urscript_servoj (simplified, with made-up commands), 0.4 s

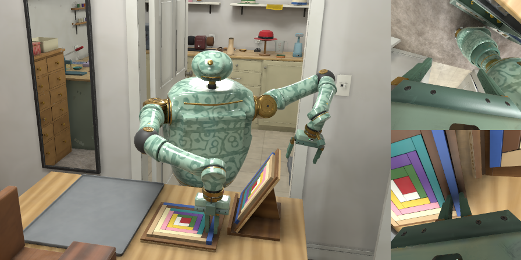R joints 99 18 -97 64 123 -99 -80, 608 -126 37, 0 0 -100, 40 92 0, 16. L joints 30 113 -27 138 142 -91 46, 259 361 111, -22 -15 -96, -21 -96 19, 110. Torso joints 274. Base. Camera 1760 -455 806, -92 21 -33, 22 98 2
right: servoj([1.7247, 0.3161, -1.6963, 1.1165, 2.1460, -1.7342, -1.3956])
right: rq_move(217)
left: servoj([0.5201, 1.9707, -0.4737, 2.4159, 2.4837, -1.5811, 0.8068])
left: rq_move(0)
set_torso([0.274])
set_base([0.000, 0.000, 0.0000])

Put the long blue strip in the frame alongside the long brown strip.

right: servoj([1.7239, 0.3159, -1.6969, 1.1188, 2.1447, -1.7326, -1.3943])
right: rq_move(187)
set_base([0.000, 0.000, 0.0006])
